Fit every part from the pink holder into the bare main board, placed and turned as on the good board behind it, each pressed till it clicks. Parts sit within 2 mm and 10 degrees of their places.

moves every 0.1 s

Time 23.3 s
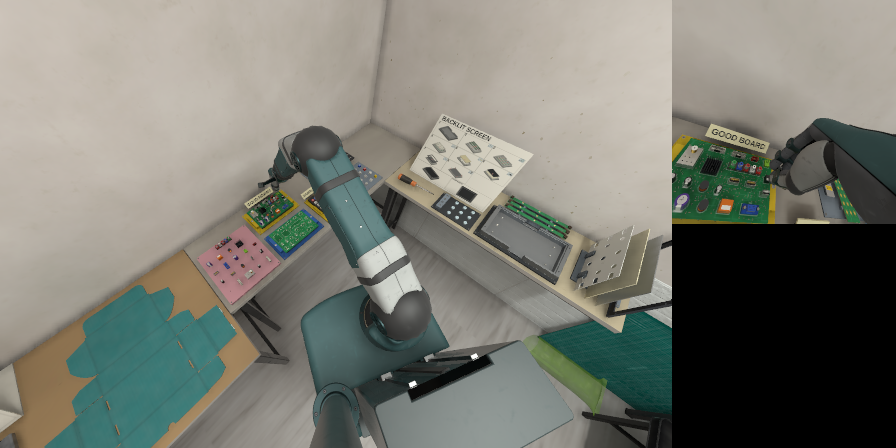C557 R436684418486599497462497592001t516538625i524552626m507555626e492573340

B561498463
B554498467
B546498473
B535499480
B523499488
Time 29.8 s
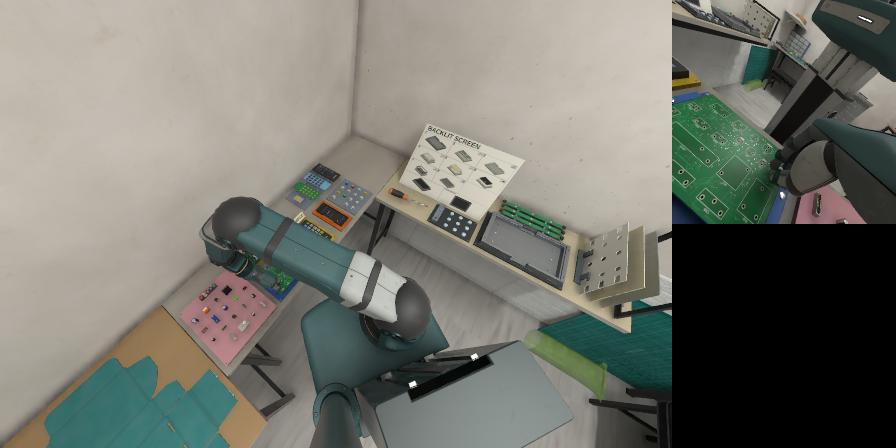C557 R443710321510599510584498445000t516538624i524552625m506555626e458587309

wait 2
Rt500505499m500497499
Rt500502500i500499500m500499500
Rt500499500i500501500m500501500
Rt500497500i500503500m500503500
Rt500495499i501506500m500505499
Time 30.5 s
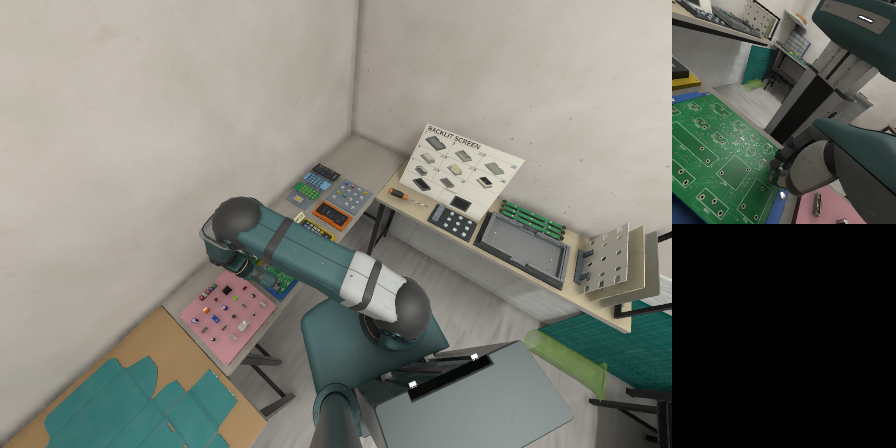C557 R443710321509599510584498445003t516537624i524553625m506556626e458587309

Rt499493499i501510500m500507499
Rt499496500i499510500
R500500500i499505500m500503500
hold
R500496500i500499500
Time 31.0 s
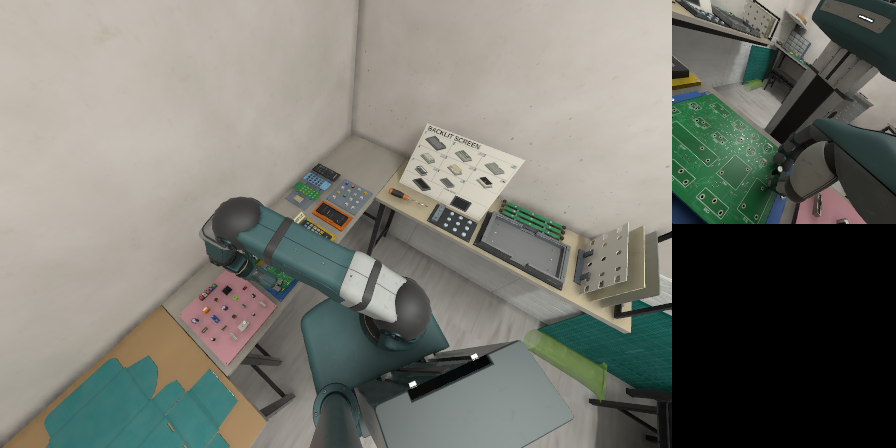C557 R443711321510599510584498445016t515531624i524563625m506562625e458587309

R500492500
R501490500
R501491500
R501494500
hold
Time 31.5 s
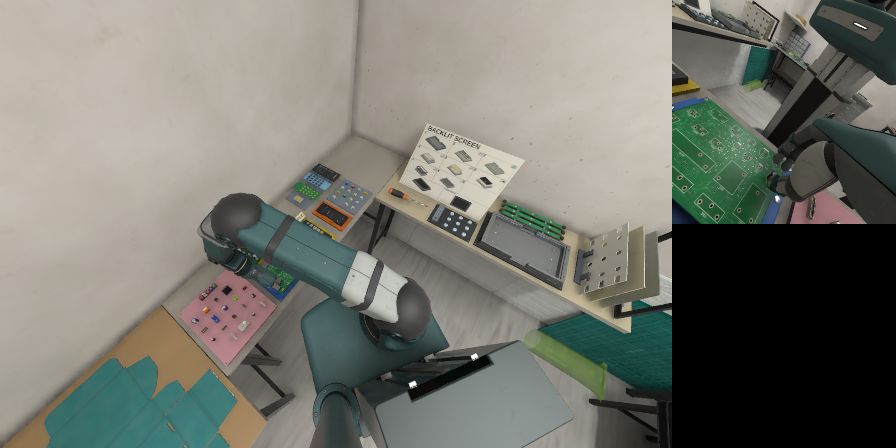C557 R443707321509599510584498445016t515531624i524562625m506562625e459583308

hold
hold
Rt500505500i500496500m501496500
hold
Ri500496500m500496500
Rt500504500i500496500m500495500
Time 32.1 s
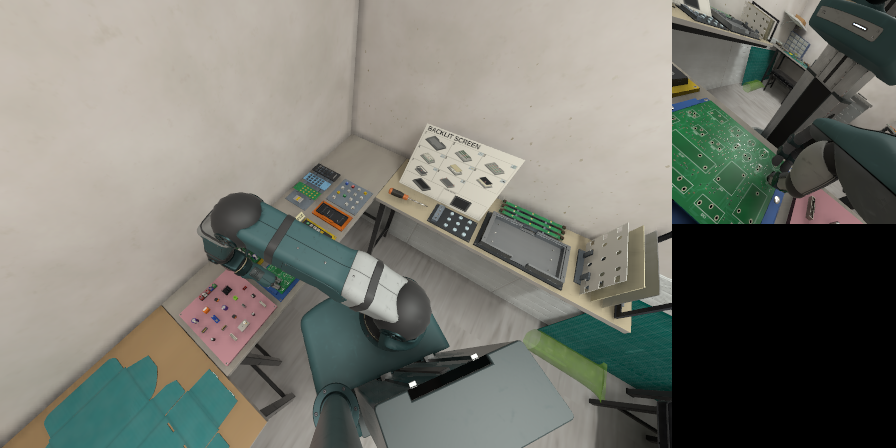C557 R443707321510599510584498445008t515536624i524559625m507559625e459583308

Rt500504500i500496500
Rt500504500i500496500m500495500
Rt500504500i500495500m500495500
R500503500t500504500i500495500m500495500
R500505500t500504499i499498499m500498499
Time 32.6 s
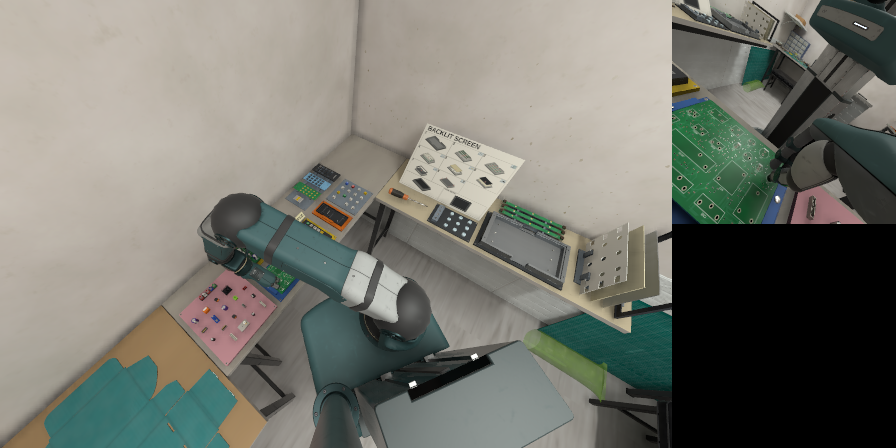C557 R443707321510599510584498445000t515541624i524553626m507552625e459584309

R500505500t501512496i498494498m499495497
R500505500t501514494i498494497m499494497
R500505501t501512495i499494498m499495498
R500506500t502521491i498491496m499491496
R500507500t503524489i497489496m499490496
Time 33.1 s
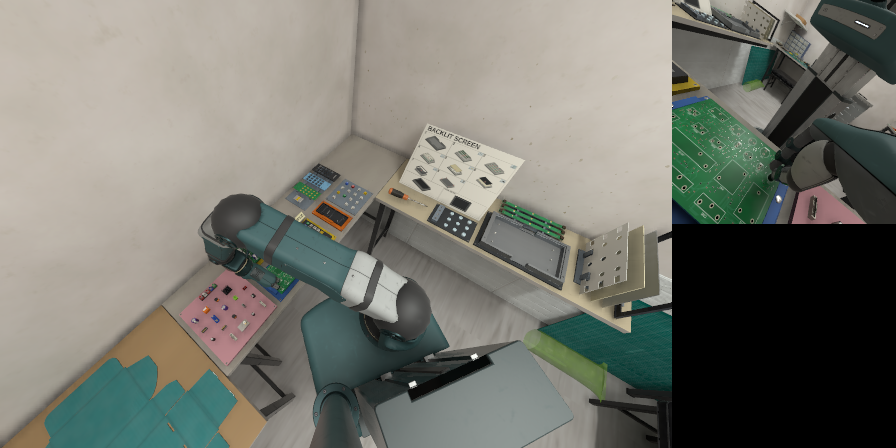C557 R443708321509599510584498445000t515544623i524550624m505549623e458584309

Rt503524489
R500506500
R501506499i497489495
R502507499
hold
R503507499
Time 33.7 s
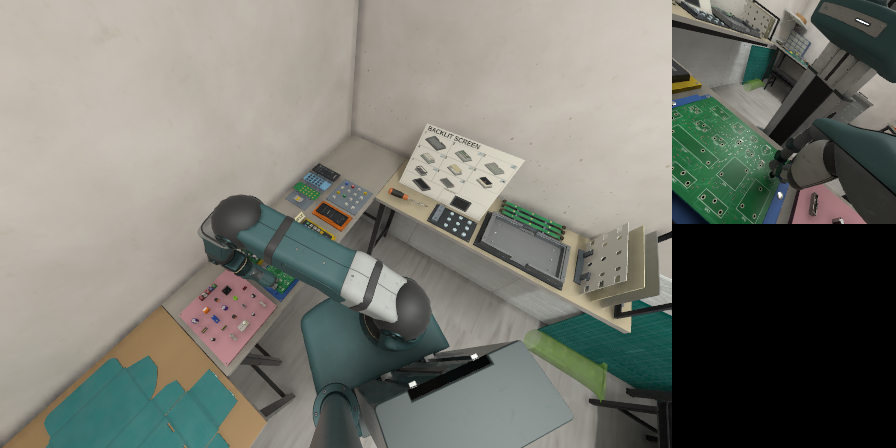C557 R442708322509599511584498445000t516548622i525551625m504544622e458585309

hold
Rm501496497
hold
R501500500t501516492i497492496m501497498
R502501499t500503497i499500499m500506501
R503502499t498488500i500509500m500514503
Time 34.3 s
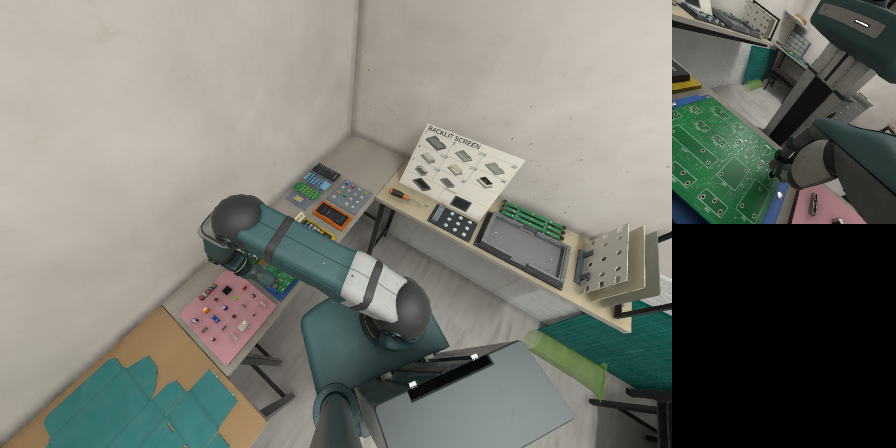C557 R442708322509599511584498445000t516548622i525552625m506545622e459585309

Rt498483501i501511501m500515503
R502500500t498484502m500515504
R500498500t498485503i500505501
R500493500t500495502m500503501
R500489500
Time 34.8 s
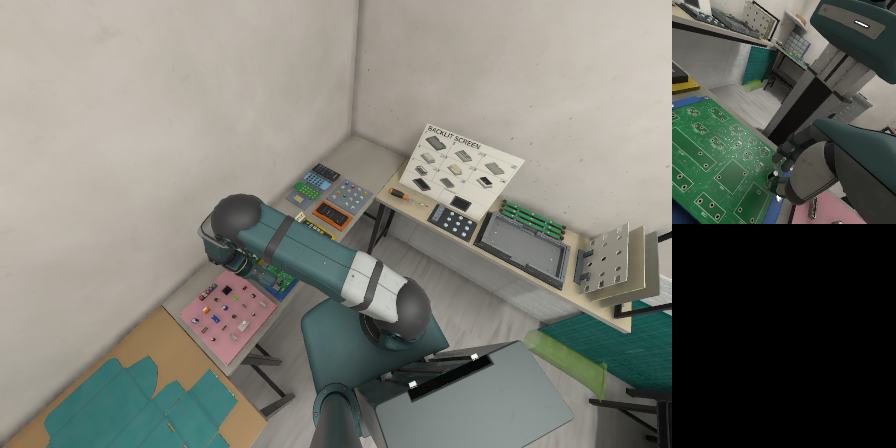C557 R443707321509599510584498445018t514529624i525563626m505562625e459584308

R499485497500499500500t501502500i499500499m501500500
R496482490500497500500
R493484480500494499500t501502500i499499499
R491490469500491499500
R489497458500487500500
